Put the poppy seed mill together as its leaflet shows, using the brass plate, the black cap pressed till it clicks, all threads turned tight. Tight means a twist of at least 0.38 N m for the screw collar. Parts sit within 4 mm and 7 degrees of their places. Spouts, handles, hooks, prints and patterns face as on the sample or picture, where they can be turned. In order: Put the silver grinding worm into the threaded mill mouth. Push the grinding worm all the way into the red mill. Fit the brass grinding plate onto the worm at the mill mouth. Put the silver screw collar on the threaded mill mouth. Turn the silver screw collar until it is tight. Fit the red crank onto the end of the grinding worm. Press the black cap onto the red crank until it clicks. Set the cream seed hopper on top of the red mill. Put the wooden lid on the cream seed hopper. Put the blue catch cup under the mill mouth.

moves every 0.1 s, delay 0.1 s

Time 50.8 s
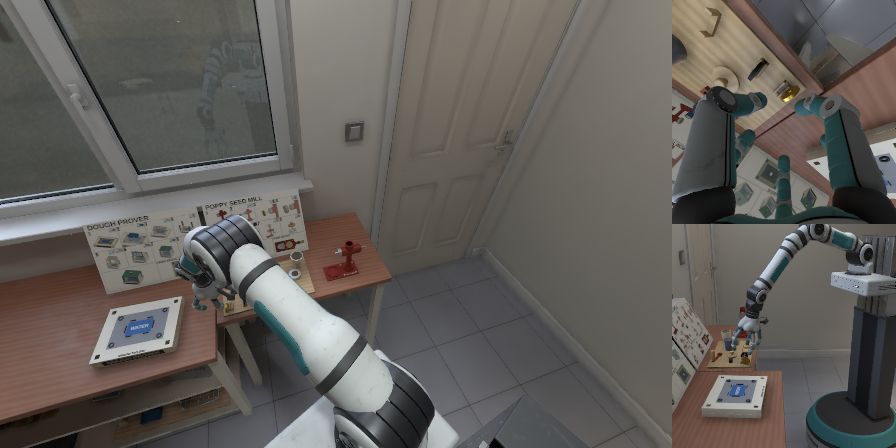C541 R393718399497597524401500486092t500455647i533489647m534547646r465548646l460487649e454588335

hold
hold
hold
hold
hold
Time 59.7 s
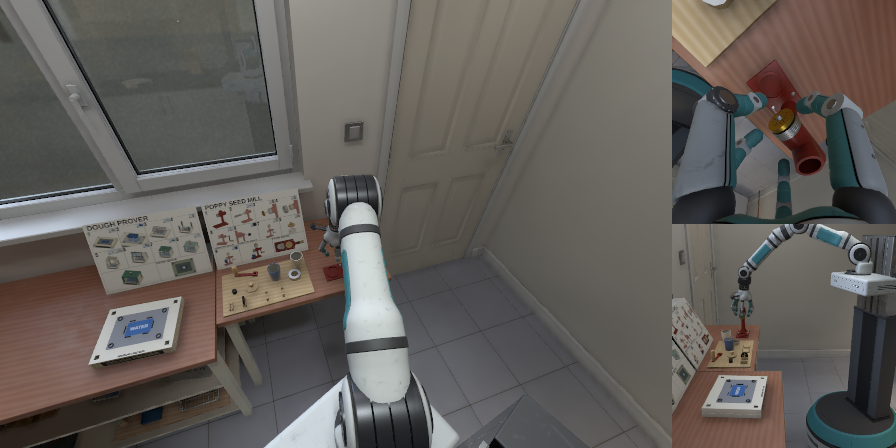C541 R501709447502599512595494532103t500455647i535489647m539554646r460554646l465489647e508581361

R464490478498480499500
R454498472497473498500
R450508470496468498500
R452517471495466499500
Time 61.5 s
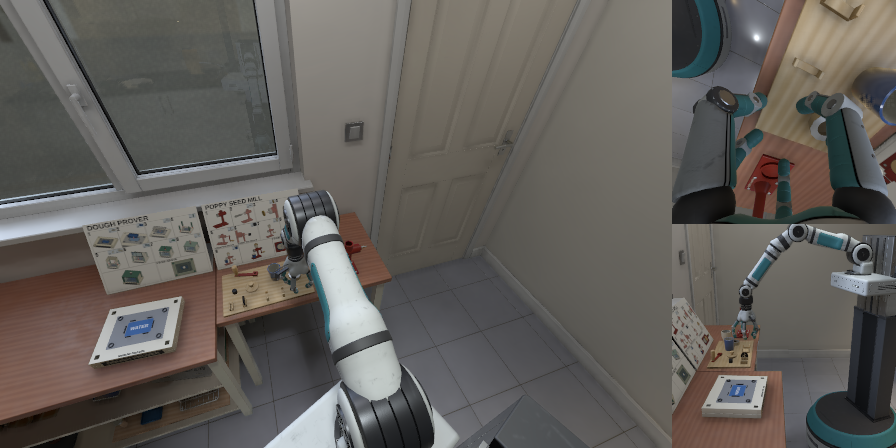C541 R463730425500600500520500598103t500455647i535489647m539554646r460554646l465489647e487591361

R499515501
R500511500
R502507498
R504504495
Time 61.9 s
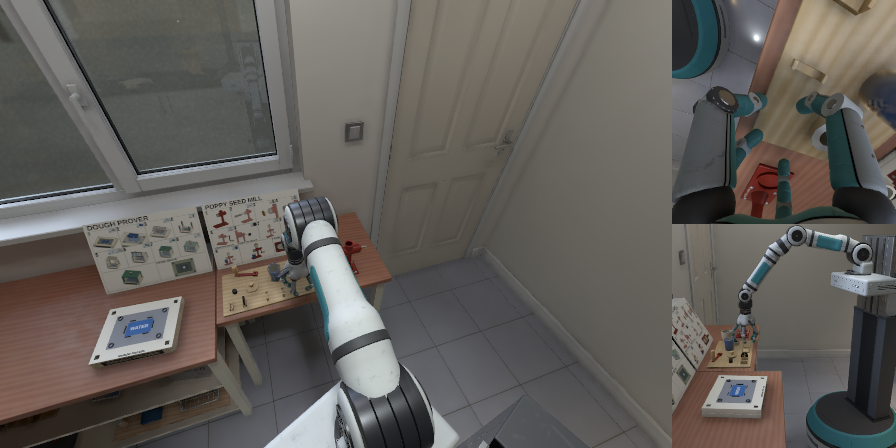C541 R462736425501600500520500598103t500455647i535489647m539554646r460554646l465489647e486597362

R507502491
R509500489
R510499487
R510499487m500500501
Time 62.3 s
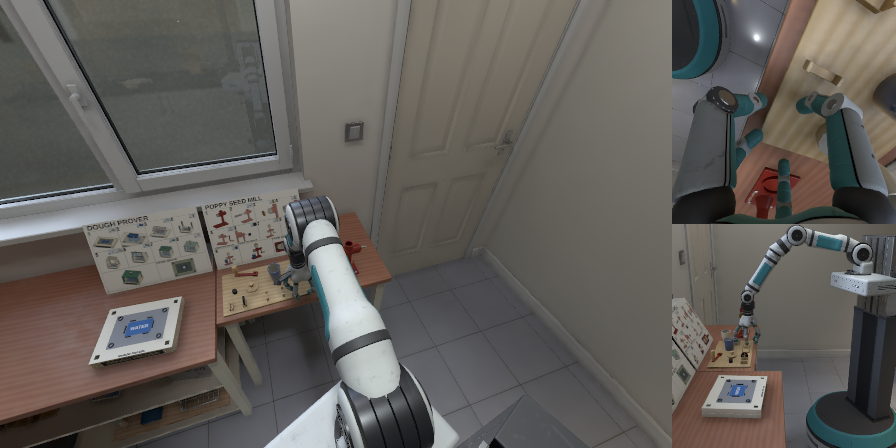C541 R465738422500600500520500598104t500455647i535489647m540555646r460554646l465489647e488594362

R511499487
R510499487
R507495491
R504492495
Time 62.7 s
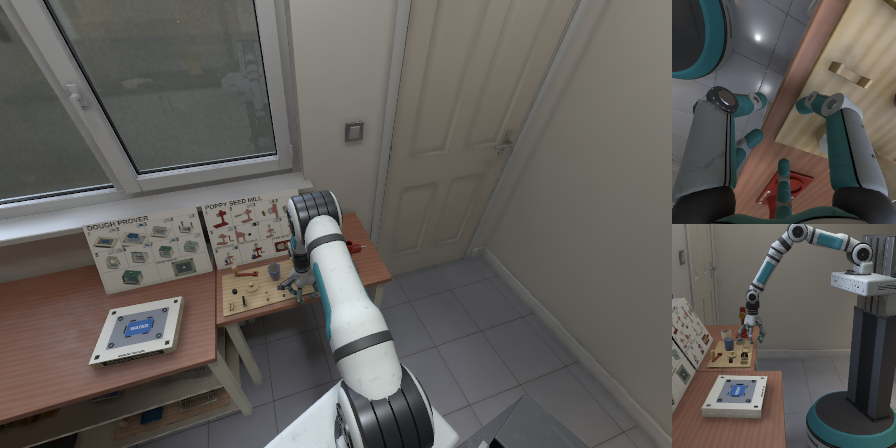C541 R469737416500600500520500598104t500455647i535489647m540555647r460554646l465489647e489590361

R501488499
R499487501
R499491501
hold
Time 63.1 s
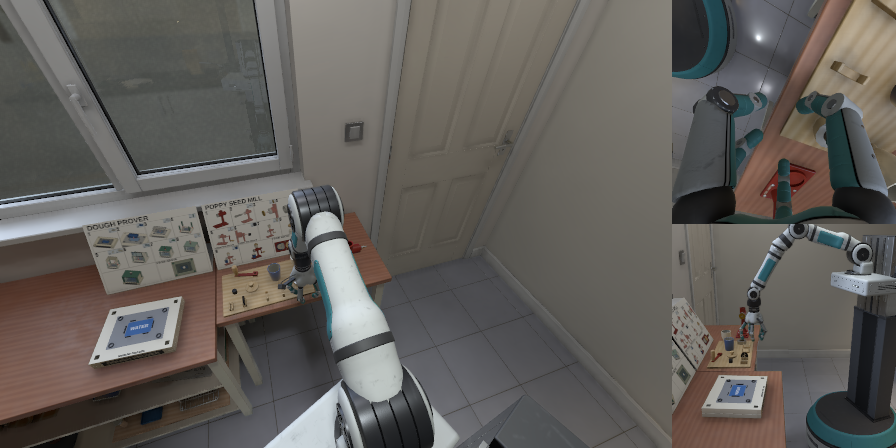C541 R469733416500600500520500598104t500455647i535489647m540555647r460554646l465489647e489587360

hold
hold
hold
R500492500500499500500t500502499i503499499m500500499r501498500l497499499
R499484504500497500500t500505499m498497499r503496500
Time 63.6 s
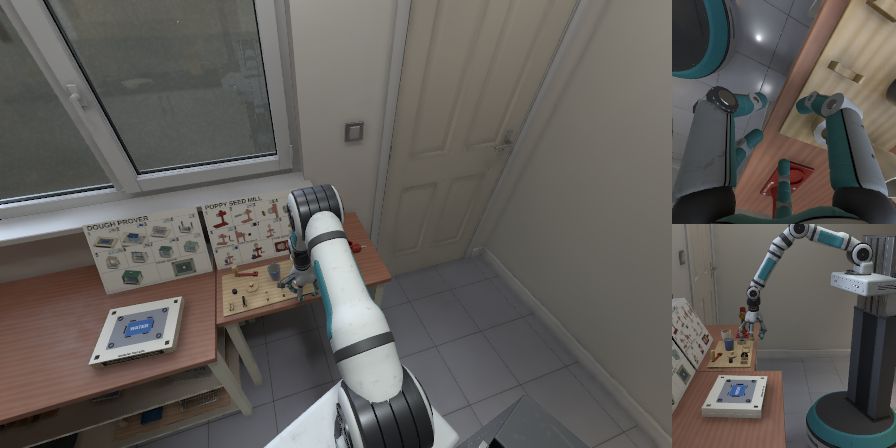C541 R469733416500600500520500598104t500455647i535489647m540555647r460554646l465489647e489587360

R494482514500490500500t500504500i503499500m496494500r505493500
R489484524500483500500m494492500r507491500l498499500
R486485529500480500500m493491500r507490500
R487486528500481500500m493491500r507490500
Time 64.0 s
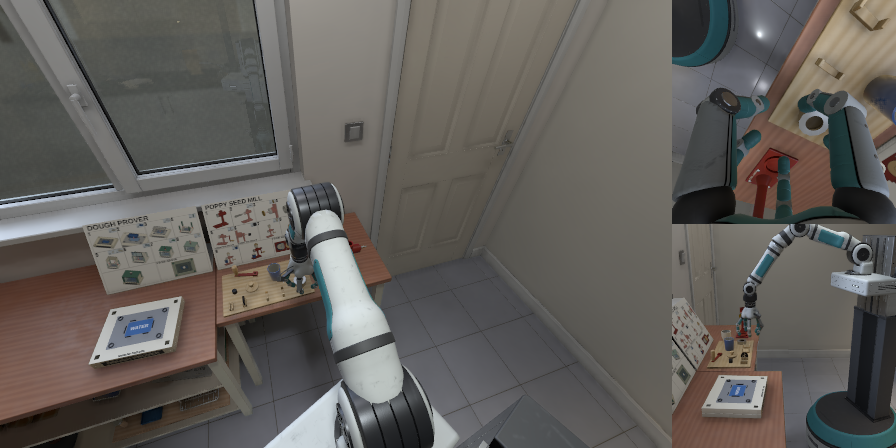C541 R467726422500600500506500600092t500459646i538488647m536550647r465548646l462488646e489586360

R490489521500485500500m493491500r507490500
R493493514501490501500m493490500r507491500
R497496506501495501500m493490500r503496500
Rm497496500r503496500
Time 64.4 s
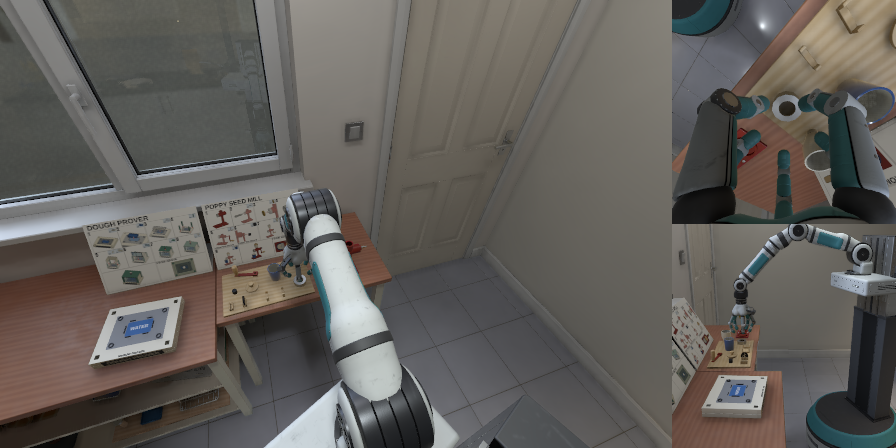C541 R462722432500600500483500599074t500459647i538488647m528539647r473537647l462488646e488590361

R501499499500500500500m497496500r502497500
Rm499498500
hold
hold
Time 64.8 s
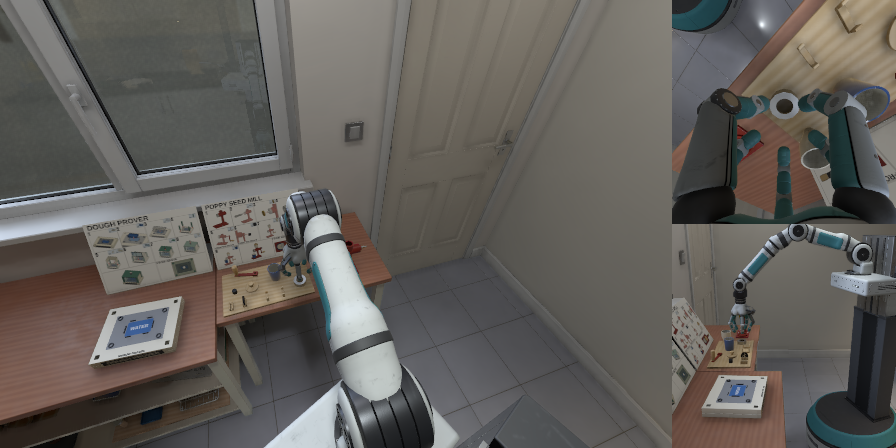C541 R462721432500600500482500598065t500459647i538488647m524533647r476533646l462488646e488591361

R500506500
R499515500
R500524500
R500527500500500500500
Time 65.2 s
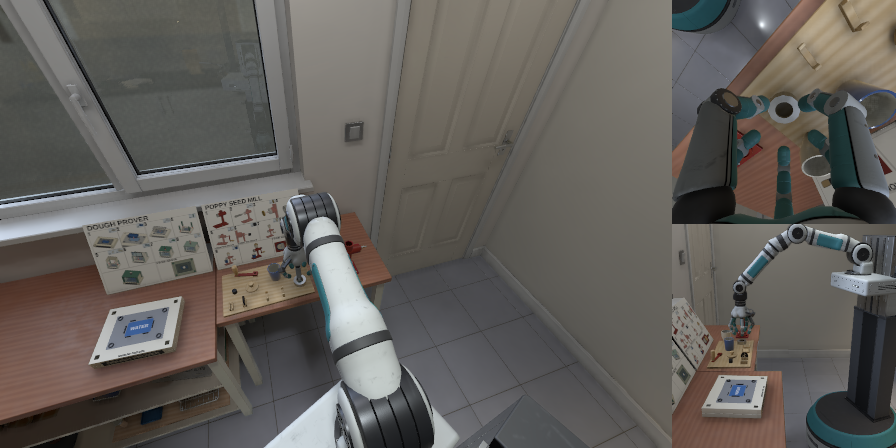C541 R462728433500600500482500598065t500459647i538488647m524533647r476533646l462488646e488596362

R501525499
R500520499
R500515499
R501511499
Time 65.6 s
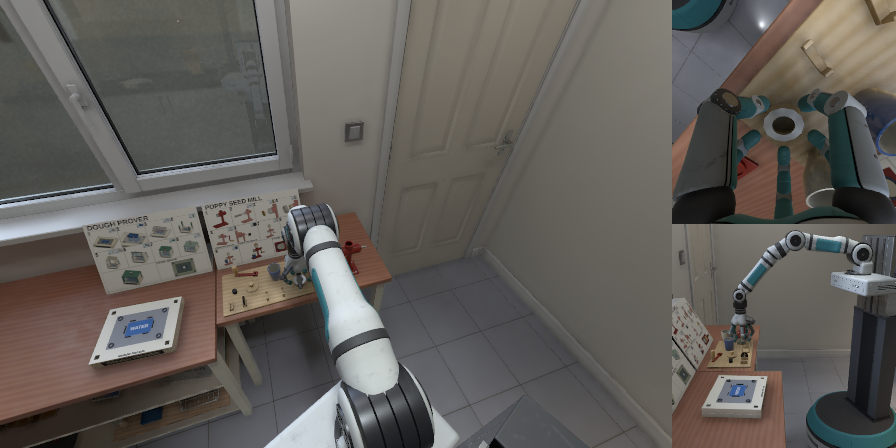C541 R462737433500600500482500598065t500459647i538488647m524533647r476533646l462488646e487602363

R501505500
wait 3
Rt500503500i496501500m498497500r502498500l503501500
Rt500505500i495502500m497496500r503496500l504501500
Rt500505500i495502500m497496500
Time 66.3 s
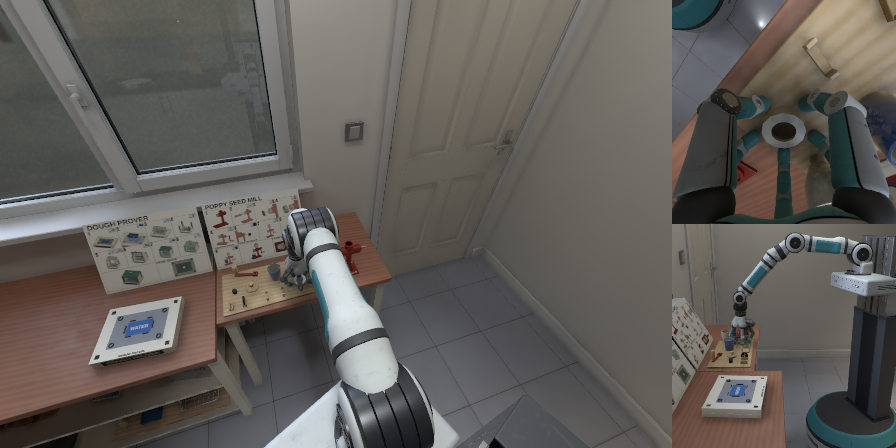C541 R462739433500600500482500598064t500460647i538488647m523532647r476532646l462488646e487605364

Rt500505500i495502500m497496500r503496500l504501500
Rt500505500i495502500m497496500r503496500l504501500
Rt500505500i495501500m497496500r503496500l504502500
Rt500505500i494501500m497496500r503496500l504502500
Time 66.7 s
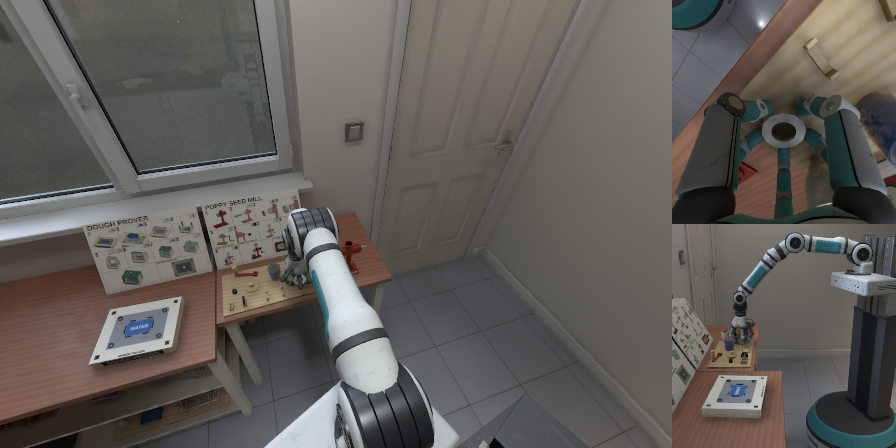C541 R462739433500600500482500598052t500466647i532490647m520527647r480528646l467489646e487605364

Rt500500499i499500500m500499500r500500499l504502501
Rt500502499i497501499m498498499r501498499l501500500
Rt500513495i482506492m489485492r511485493l516505493
Rt500524489i468510481m480473482r519473483l529509483
Rt500530483i460512472m476466473r524467474l538512474
Ri461512473r524468475l537512475
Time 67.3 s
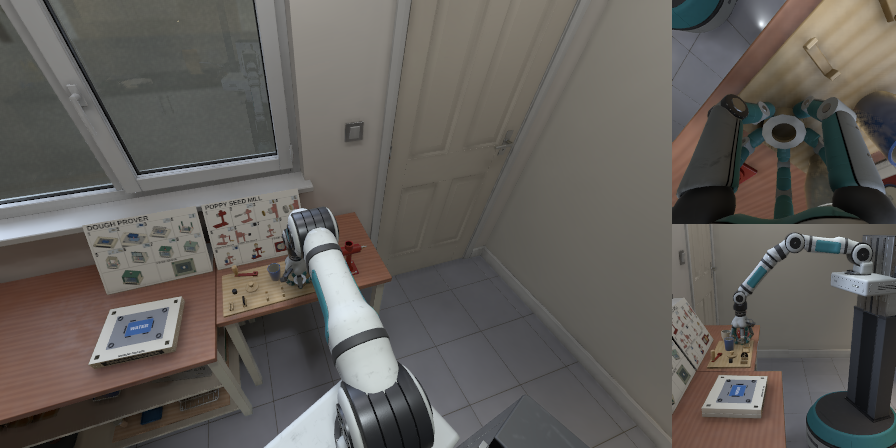C541 R462739433500600500482500598046t500469646i529492647m518525646r481525646l471490646e487605364

Rm477468474
Rl535512476
Rt500528484i461510473r525470475
hold
R500494499
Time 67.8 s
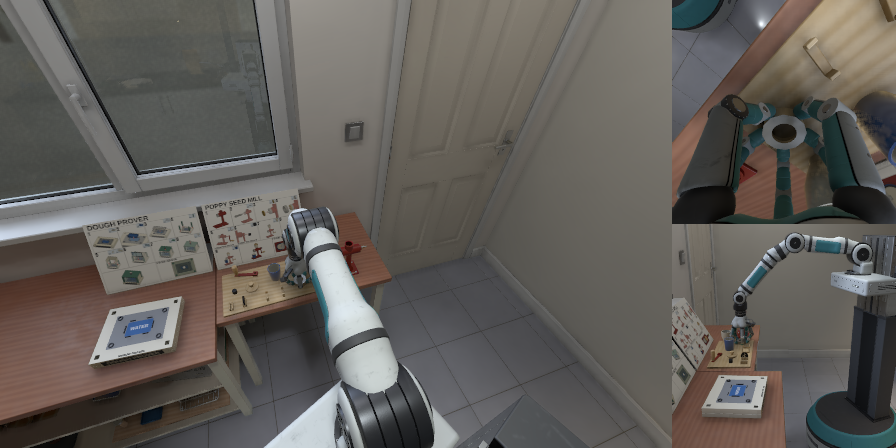C541 R462739433500600500482500598045t500470646i529492646m518525646r481525646l472491645e487605364

R500485499
R500473499
R500463500
R501457500
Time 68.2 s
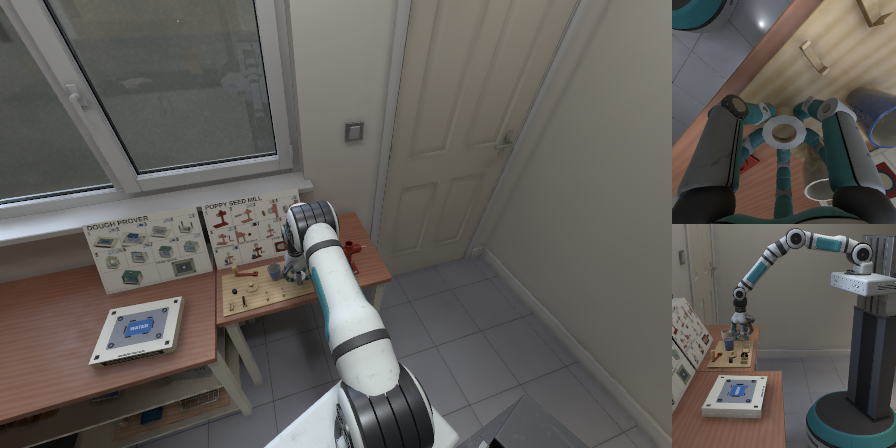C541 R462731433500600500482500598045t500470646i529492646m518525646r481525646l472491645e487600363

R501455499
R500461499
R500471499
R500483500
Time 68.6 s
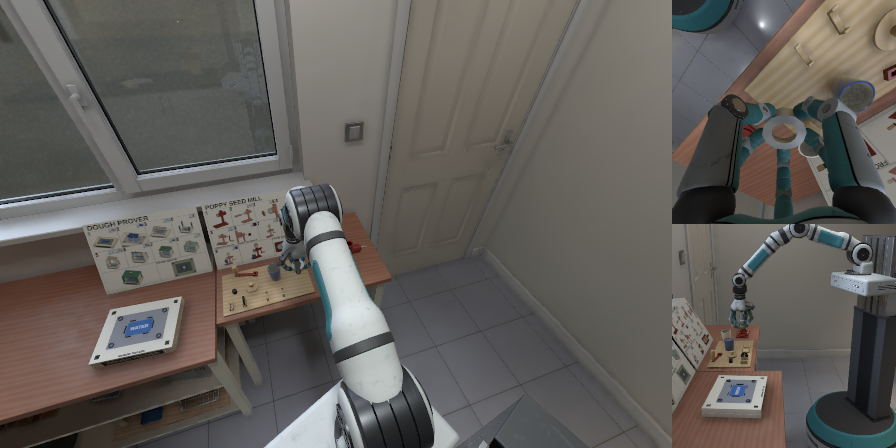C541 R461713433500600500482500598045t500470646i529492646m518525646r481525646l472491645e489585359

R501493499r526470476l535513477
R501498499
hold
hold
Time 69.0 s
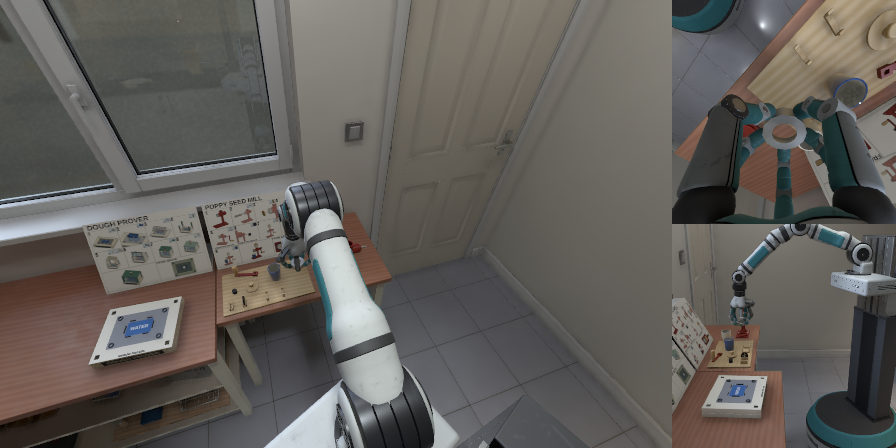C541 R462711433500600500482500598045t500470646i529492646m518525646r482525646l472491645e489584358

B501501500
B505506502
B512513504
B518520505
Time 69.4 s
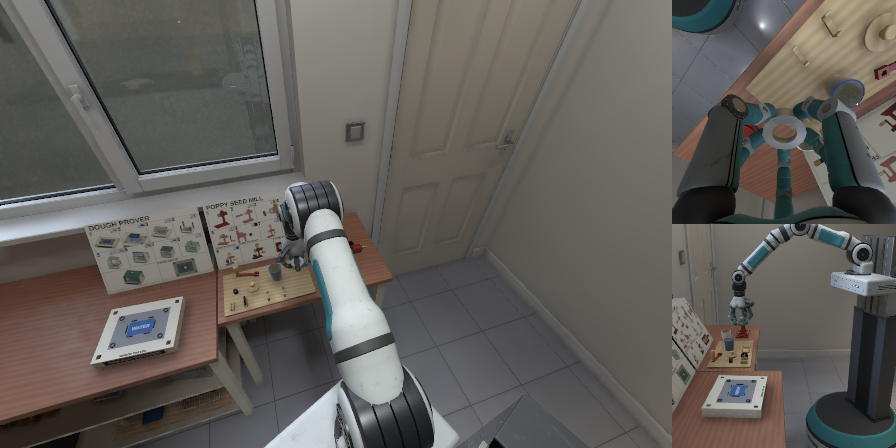C541 R461711433500600500482500598045t500470646i529492646m518525646r482525646l471491645e487584359

B524526506
B529532508
Ri461510474m475468474l535511477 B533537510
B537541511
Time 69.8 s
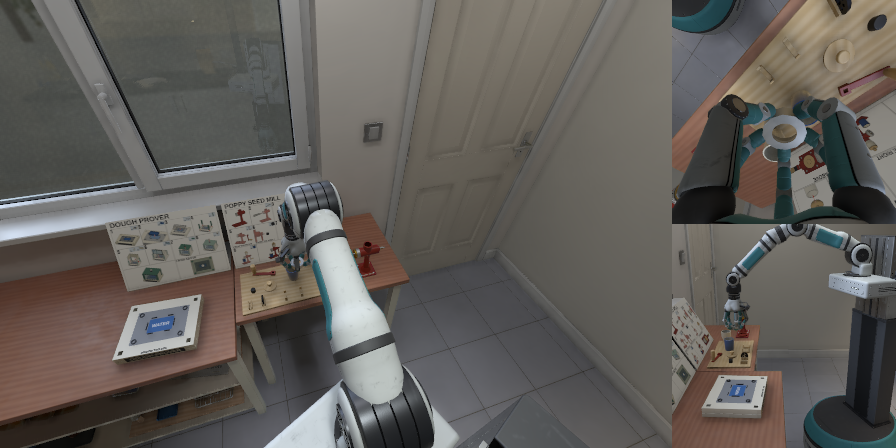C541 R461711433500600500482500598045t500470646i529492646m518525646r482525646l472491645e488584358

B540545512
B543548513
B545550514
B546551514
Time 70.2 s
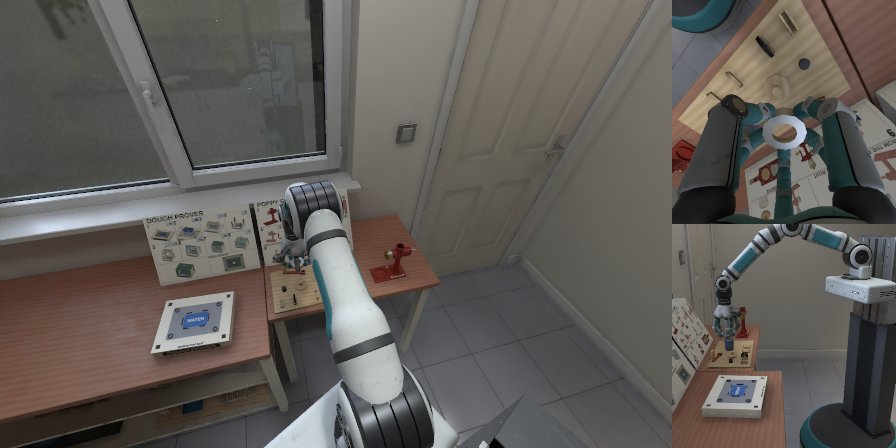C541 R461711433500600500482500598045t500470646i529492646m518525646r482525646l472491645e493584358

B546552514
B546551513
B545550513
B543548513
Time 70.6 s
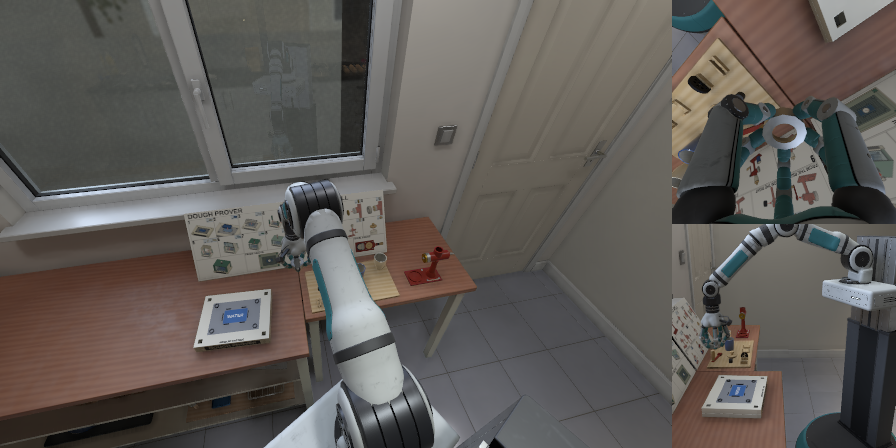C541 R462711433500600500482500598045t500470646i529492646m518525646r482525646l472491645e489584358

B540545512
Rt500528485i460509473r526471476 B537540511
B533535510
B528530508
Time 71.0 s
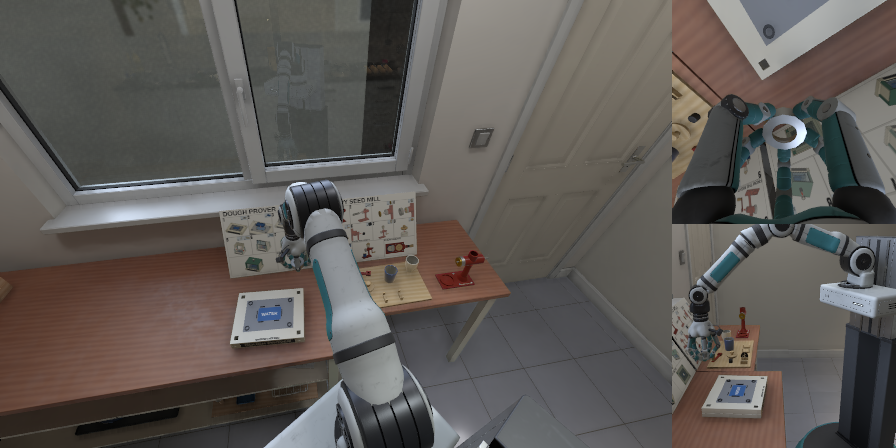C541 R462711433500600500482500598045t500470646i529491646m518525646r482525646l472491645e490584358

B522525506
B516519505
B511512504
B505506502
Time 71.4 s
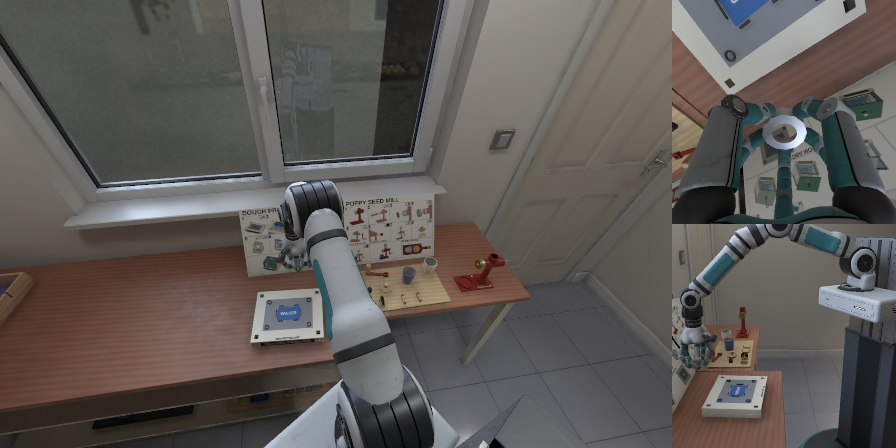C541 R462711433500600500482500598045t500470646i528491646m519524646r482525646l471491645e490584358

hold
hold
hold
hold
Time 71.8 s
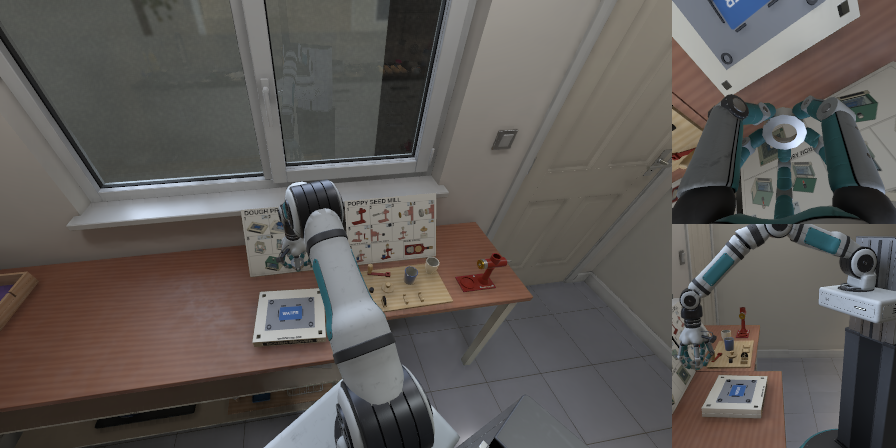C541 R461711433500600500482500598045t500470646i528491646m519524646r482525646l471491645e489584358

R508498499500495498500
R518496499500489496500i461511473m474469473l536510476
R530493499499483493500
R539492500497478490500
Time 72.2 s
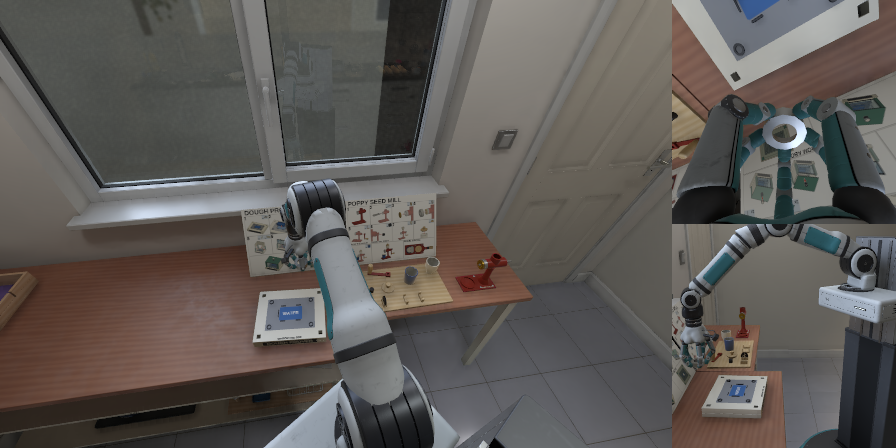C541 R469710433506600500467502594045t500470646i529492646m518525646r482525646l472491645e491582358

R549491500496472488500
R556490499494467486500
R560489498492465485500
R561489498490465484500
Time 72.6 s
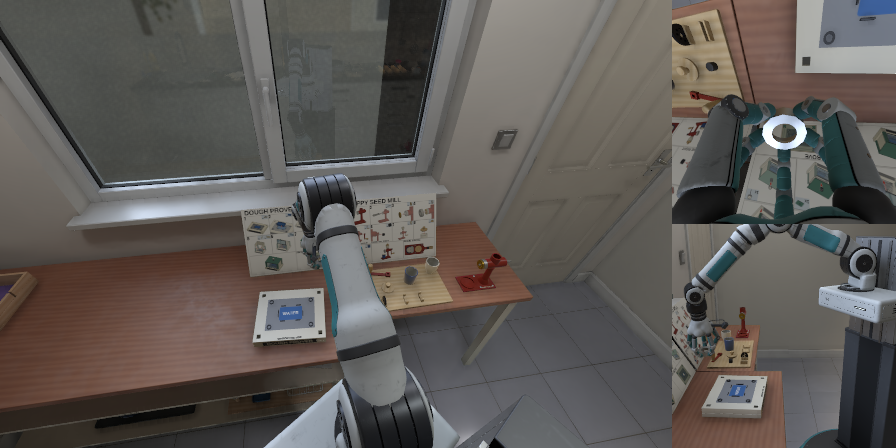C541 R489707433523597499434516573045t500470646i529492646m518525646r482525646l472491645e495580358

R562489499488466484500
R562489499486467484500
R561489499484467484500
R561490499482468483500
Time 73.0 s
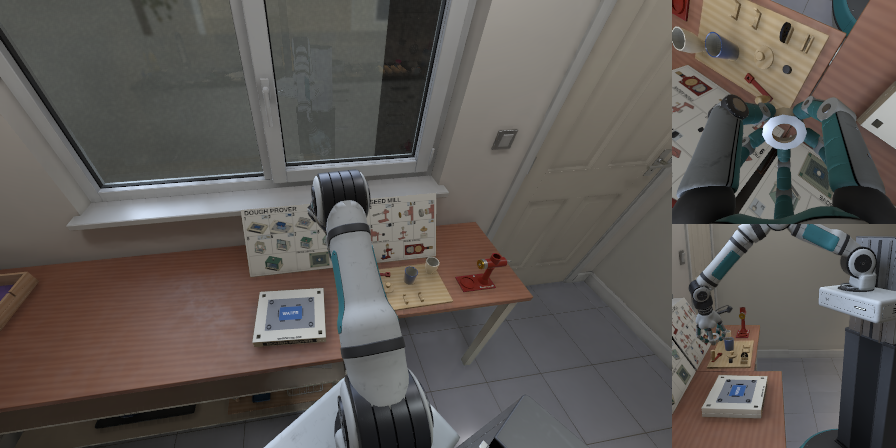C541 R520702432548588498414547521045t500470646i529492646m518525646r482525646l472491645e503578359

R562490498480470483500
R561490498479471484500
R561490499477473484500
R562490499476474484500
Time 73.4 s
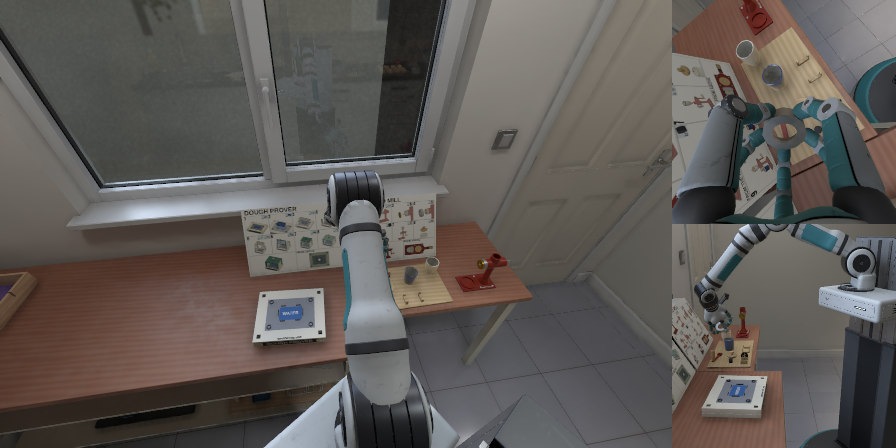C541 R543698432565576498427563474045t500470646i529492646m518525646r482525646l472491645e508579360

R562490499475475484500
R562490498474477484500
R561490498473479484500
R561490499472480484500
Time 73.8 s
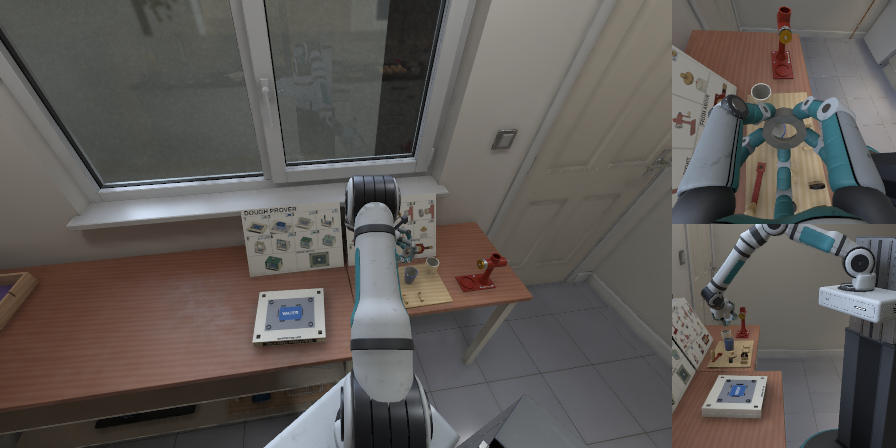C541 R570694432581558498458556428045t500470646i529492646m518525646r482525646l472491645e517582363

R562490498471482484500i460509472
R562490498470483484500
R562493498469484484500
R561497498468486484500
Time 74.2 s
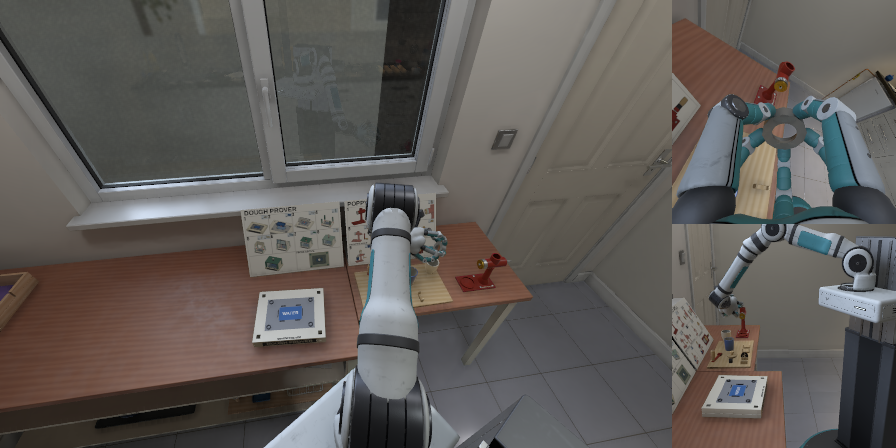C541 R601689432594535501494518402045t500470646i529492646m518525646r482525646l472491645e531591365

R556509498465487483500
R550523498463487483500
R541538497464487484500
R532547497466488484500
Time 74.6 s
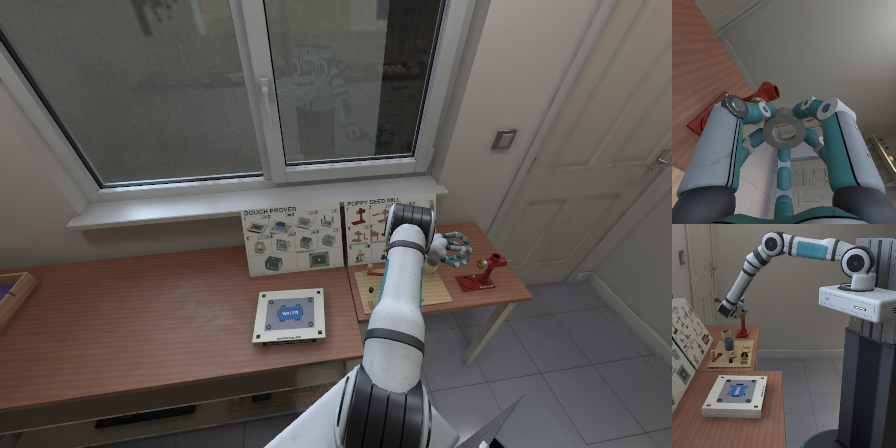C541 R623698432599514506511464407045t500470646i529492646m518525646r482525646l472491645e542610366

R524545497472491486500
R519538498479493488500
R516523499488495493500
R514511499495498496500
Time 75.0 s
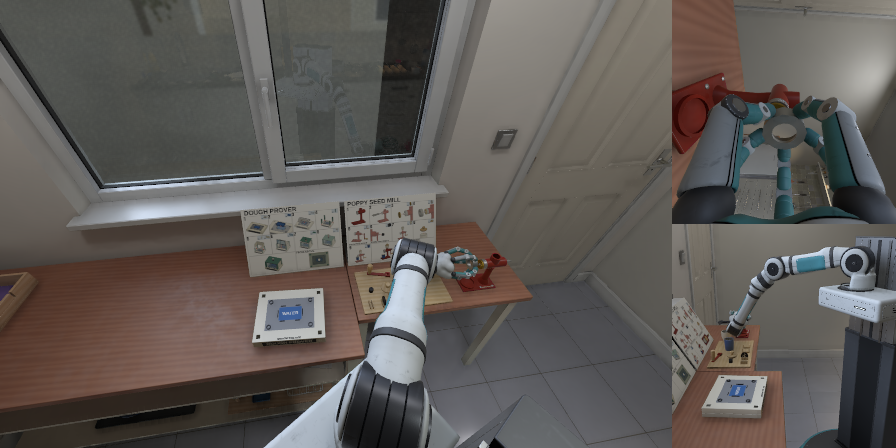C541 R631713432599501514511435425045t500470646i529492646m518525646r482525646l472491645e546630364

R508502500
R502501499t501527485m475468473r527471476l535512477
R500499500500499500500
R500499499
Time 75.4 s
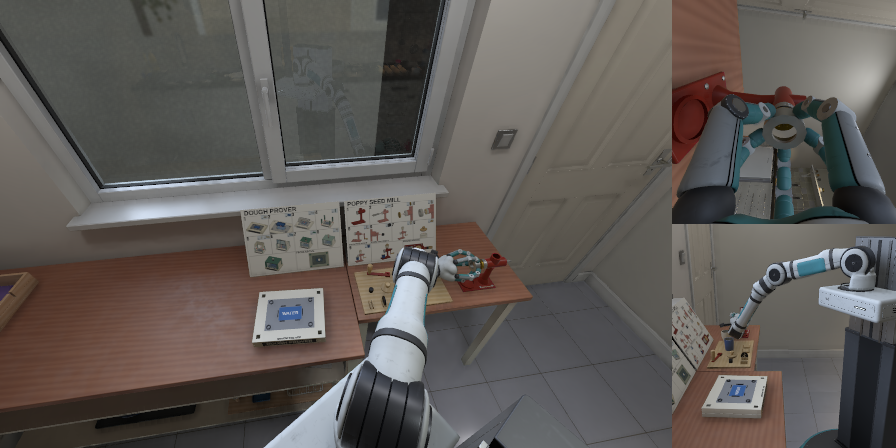C541 R634714432599499514510433426045t500470646i529491646m518525646r482525646l471491645e548636363

hold
hold
Rm474469473l536510476
R502499499500500501500
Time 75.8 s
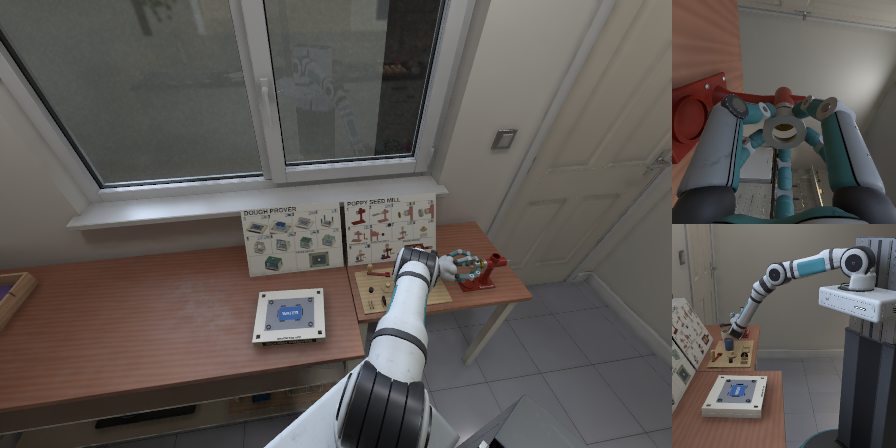C541 R634714432599499515510433426045t500470646i528490646m519524646r483526646l471492645e548636363

R505499499
R506498499t501527485i461511472m473469472r525470476l536509476
R505498499
R505498499500501500500
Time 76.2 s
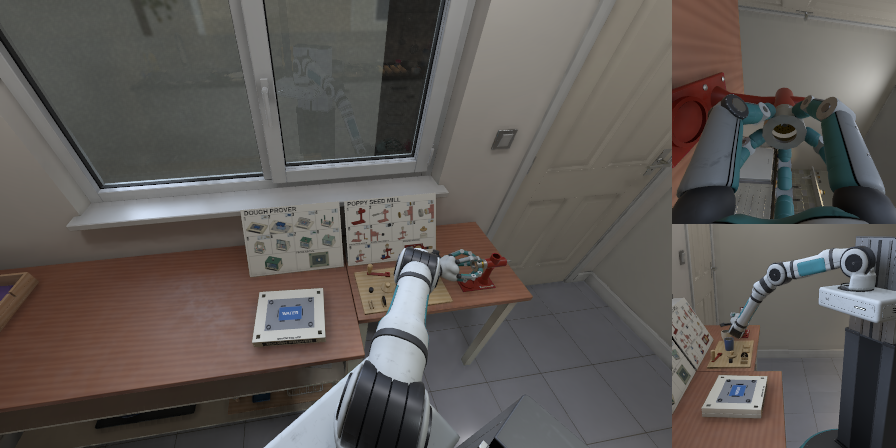C541 R636714432599499515511433426045t500470646i528491646m519524646r483526646l471492645e549636362

R505499499
R506498500500500501500
R506498500
R505498500
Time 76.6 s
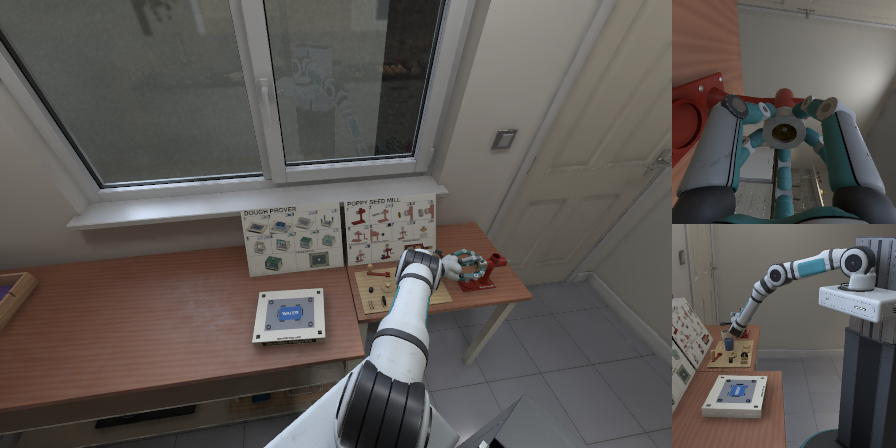C541 R639714433599500514511433427045t500470646i528491646m518524646r482525646l471491645e550637362

R503499499
R502499499t501527485i461511473m473469473l536509476
hold
hold
R502499499522500503500
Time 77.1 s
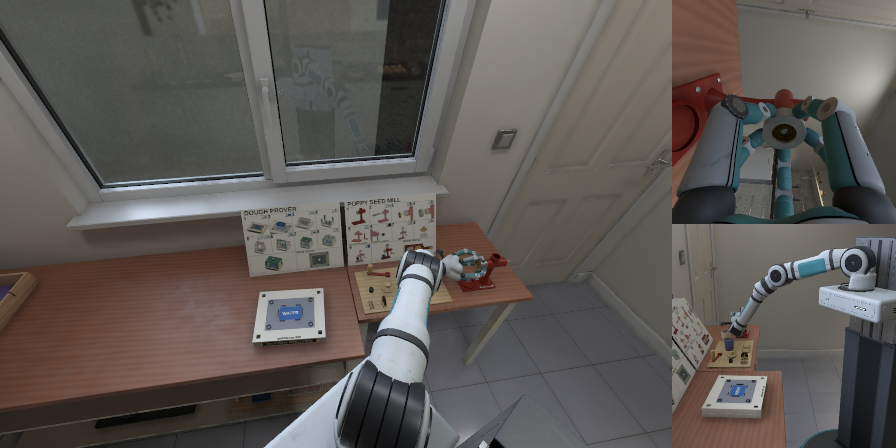C541 R640714433599500514511433427045t500470646i528491646m518525646r482526646l471491645e551638361

R502499499545500507500
R502499499553500508500
R502499499554500508500
R502499499554500508500
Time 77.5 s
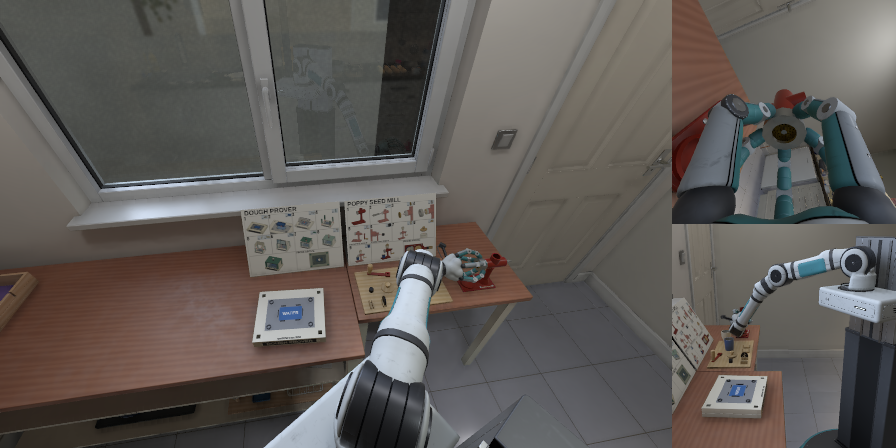C541 R640714433599500515514478403045t500470646i528491646m518525646r482525646l471491645e551638361

R502499499554500508500
R502500499554500508500
R502500499554500508500
R502500499554500509500
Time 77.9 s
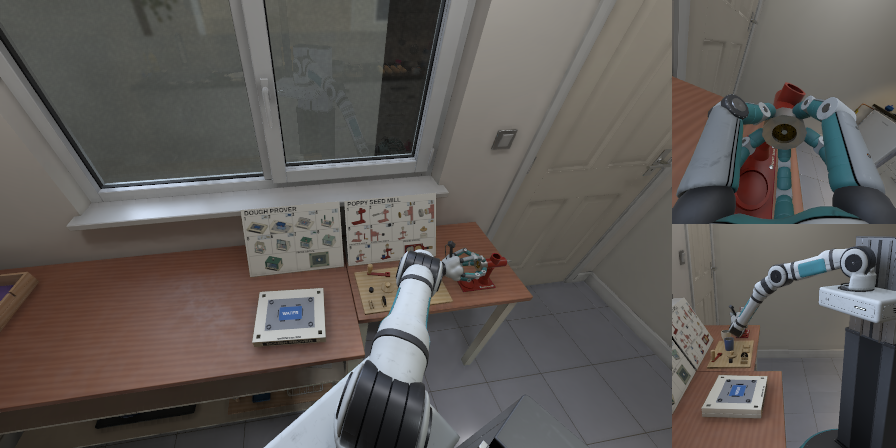C541 R640714433599500514512555418045t500470646i528491646m518525646r482525646l472491645e551638361

R502500499554499508500
R502500499554500508500
R502500499554500508500
R502500500554500508500
